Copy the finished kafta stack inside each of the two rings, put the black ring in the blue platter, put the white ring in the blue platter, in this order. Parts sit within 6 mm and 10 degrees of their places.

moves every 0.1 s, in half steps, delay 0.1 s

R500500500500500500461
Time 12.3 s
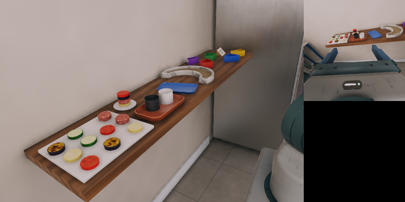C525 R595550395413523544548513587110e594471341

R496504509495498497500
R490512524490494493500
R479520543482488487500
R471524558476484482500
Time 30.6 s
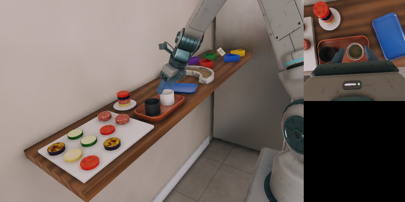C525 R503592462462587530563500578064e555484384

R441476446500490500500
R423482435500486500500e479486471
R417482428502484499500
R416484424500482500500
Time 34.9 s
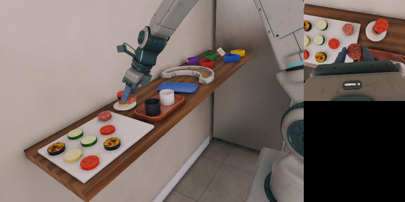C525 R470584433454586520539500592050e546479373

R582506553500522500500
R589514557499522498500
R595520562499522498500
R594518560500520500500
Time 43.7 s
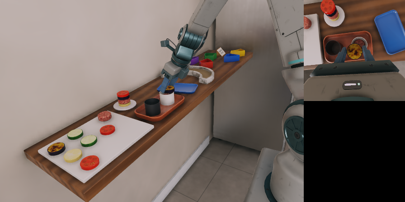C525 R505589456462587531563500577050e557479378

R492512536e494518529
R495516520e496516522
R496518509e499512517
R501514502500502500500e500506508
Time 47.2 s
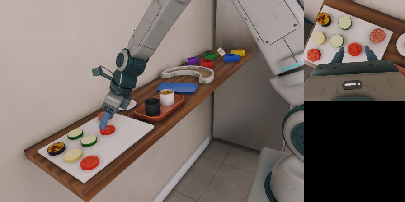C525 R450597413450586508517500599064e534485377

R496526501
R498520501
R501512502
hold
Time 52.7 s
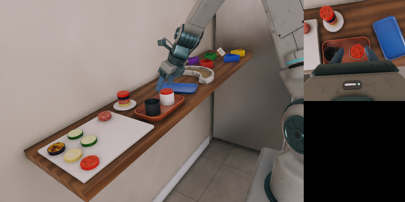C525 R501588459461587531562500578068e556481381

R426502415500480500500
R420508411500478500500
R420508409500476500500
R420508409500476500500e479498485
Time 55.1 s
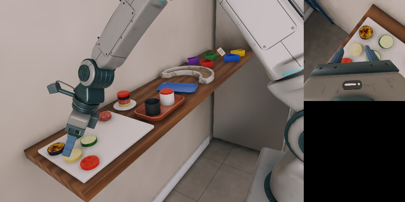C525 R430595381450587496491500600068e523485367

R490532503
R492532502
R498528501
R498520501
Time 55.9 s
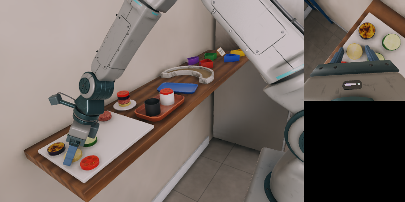C525 R429603381450587496491500600068e519490370

R500500500
hold
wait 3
R503484503
R510466507500502500500
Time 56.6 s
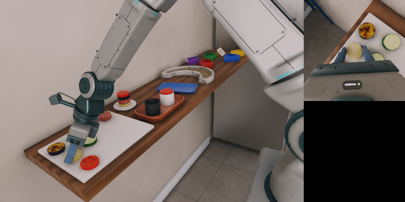C525 R429603381450587496491500600051e519490370

R528458525500506500500
R548464542500512500500
R568474562499516498500
R581480572500520500500
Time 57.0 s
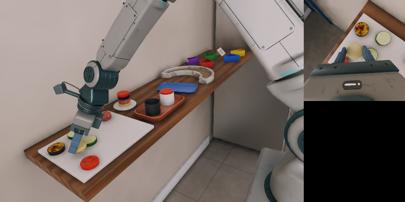C525 R434597386450587498495500600051e525485369

R587484579500522500500
R588486581500524500500
R585486579499526498500e556482507
R585486579500526500500e553484503
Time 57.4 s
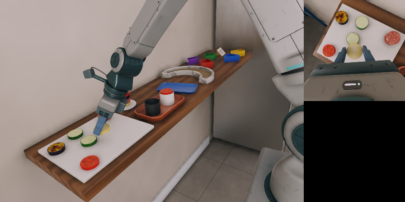C525 R451593401450587505510500599051e537480370

R587488579500526500500e550486500
R587486579502526499500e548488499
R587486579499526498500e543490498
R587486579500526500500e539490499
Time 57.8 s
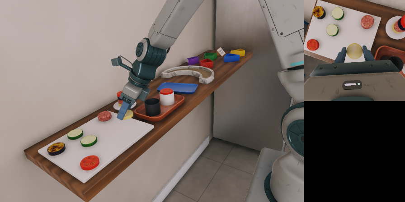C525 R468590416452587514528500596051e547478371

R582488574500524500500e534492501
R573490566502522499500e530494502
R556498550500518500500e518500503
R536508531500514500500e506502505
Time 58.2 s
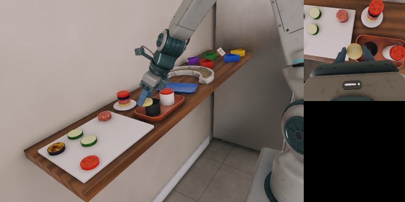C525 R485588431455587522544500590051e555476371

R517510514500508500500e499502504
Re499502502
hold
R500498500
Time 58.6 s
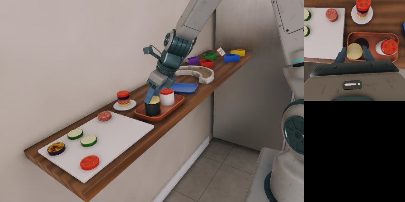C525 R489589435457587525550500587051e556476372

hold
R498500509
R496504524
R494508535
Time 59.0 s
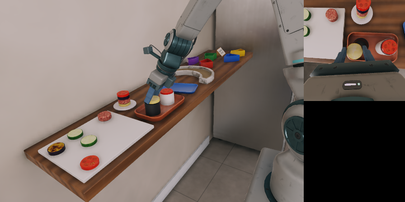C525 R489589435457587525550500587051e555477372

R492510538
R495512526
R498516513
R499514504
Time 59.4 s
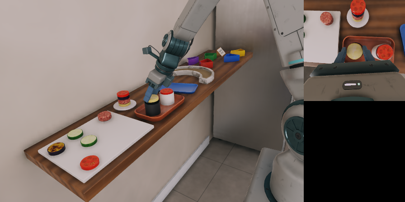C525 R488591442457587524550500587051e554479377

R501510502
R500504500500502500509
hold
hold
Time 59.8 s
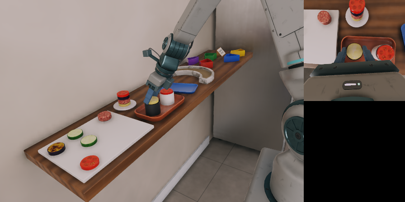C525 R488593443457587525550500587056e554481379

hold
hold
hold
R491488498500498500508
R480476497500496500500
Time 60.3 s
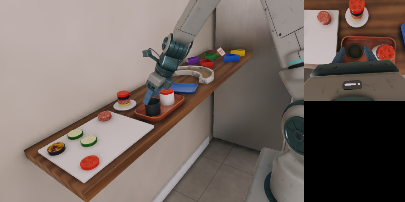C525 R488593442457587525550500586060e553480379

R456476492500494500500
R434484488500492500500
R410490484500490500500
R399492483500488500500e450518506
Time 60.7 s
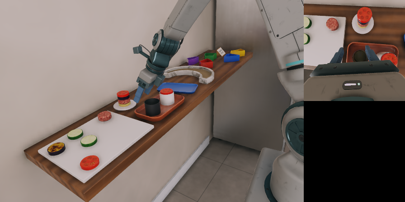C525 R478589441456587523546500589068e549480377

R395494482500486500500
R397496484501486502500
R408500485501486502500
R421506485501486502500
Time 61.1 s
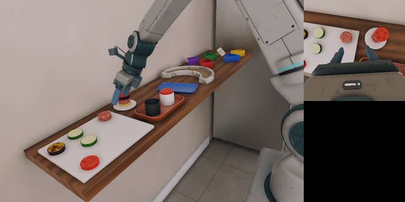C525 R457588438454587518538500593068e538484378

R439514491501488502500
R452522491501488502500
R469530494500490500500
R482532497500492500500
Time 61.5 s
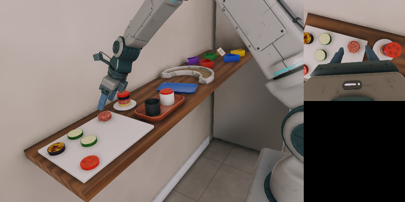C525 R446591436452586514529500596068e531489381

R494522500
R500508500501498502500
hold
hold
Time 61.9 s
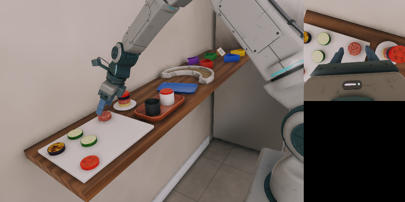C525 R444595436451586513526500596068e529492384

hold
R492508502
R487516504
R487526504
R492528502
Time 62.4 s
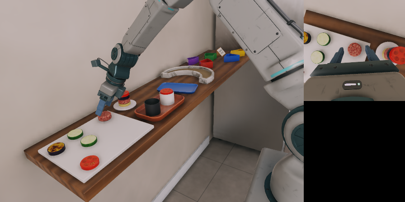C525 R443596436451586513526500596068e528494385

R498526501
R500522500
R500516500
hold
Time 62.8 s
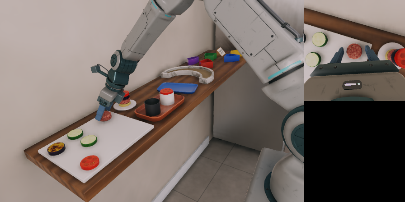C525 R442602436451586513526500596068e526496387

hold
R500498500500500500481
hold
hold
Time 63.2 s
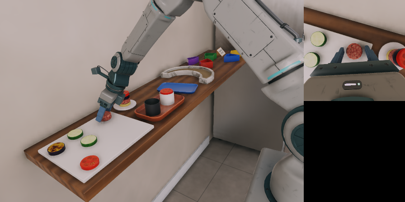C525 R442602436451586513526500596051e526497387

hold
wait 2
R502480499
R506462498
R514446498
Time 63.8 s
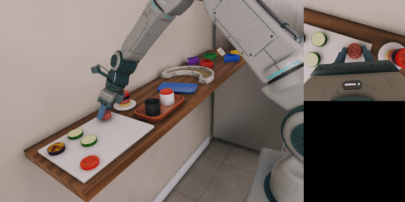C525 R442600436451586513526500596050e526496387

R525448499500502500500
R540452501500508500500
R552460500500512500500
R568472497500514500500e545462475
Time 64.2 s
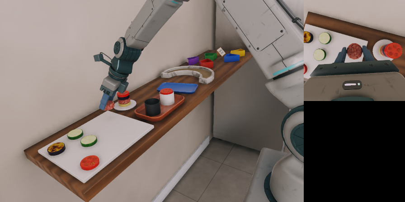C525 R448590436451586515530500596050e531490382

R581482500499514498500e552464477
R599492498499516498500e560464476
R612498497500516500500
R620504497500516500500
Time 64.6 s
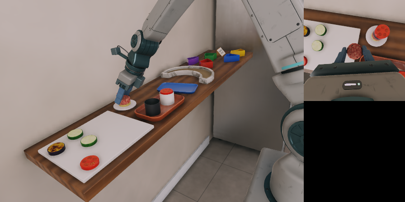C525 R465587435454586520540500592050e541482377

R618506497500514500500
R597506497499512498500
R570504498499510498500
R537502500
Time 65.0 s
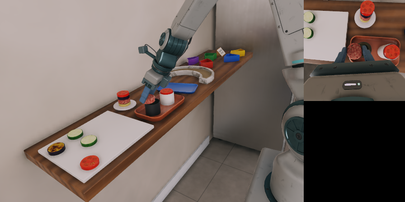C525 R487588434456586524548500588050e554477372

R513500501500504500500
hold
hold
R500500500
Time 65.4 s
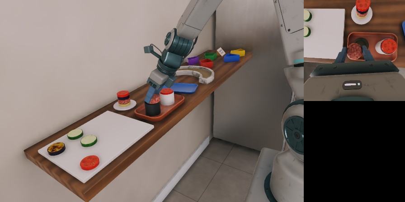C525 R490588434456586525550500586050e556476371

R499502511
R493504527
R490508538
R490510538
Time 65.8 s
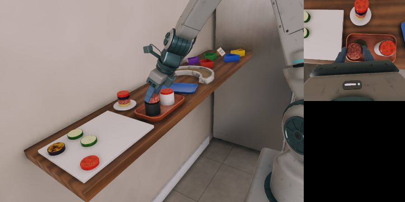C525 R489589438456586525550500586050e556477373

R495516526
R498520513
R499518504
R501510502
